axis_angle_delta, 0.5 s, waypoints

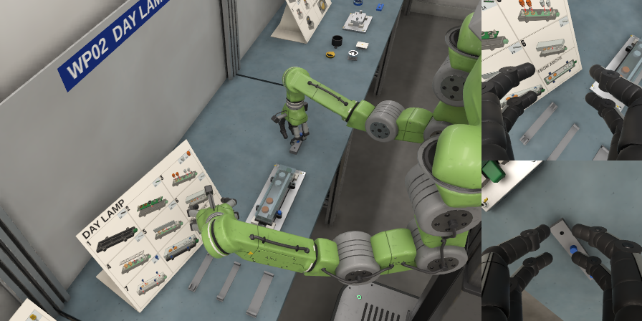R 528 -286 79, 0 0 -100, 83 -55 -1, 23, tips 18 -20 147, 18 19 146, -18 19 146, -18 -19 146. L 587 218 240, 48 -59 -65, -77 -63 0, 60, tips 18 38 147, 18 -38 147, -18 -38 146, -18 38 146. Base. Camera 196 787 1172, 31 -60 -74, -91 -41 -5

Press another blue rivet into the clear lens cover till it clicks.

right position: 0.8 -3.2 -2.7; rotation: -0.05 -0.02 -1.00 11.4; gripper: 2.3; thumb: 0.0 0.0 0.0; index: 0.0 -0.1 0.0; middle: 0.0 0.0 0.0; ring: 0.0 -0.1 0.1
left position: 0.0 0.0 0.0; gripper: 6.0; thumb: 0.0 0.0 0.0; index: 0.0 0.0 0.0; middle: 0.0 0.0 0.0; ring: 0.0 0.0 0.0
base: 0.0 0.0 0.0
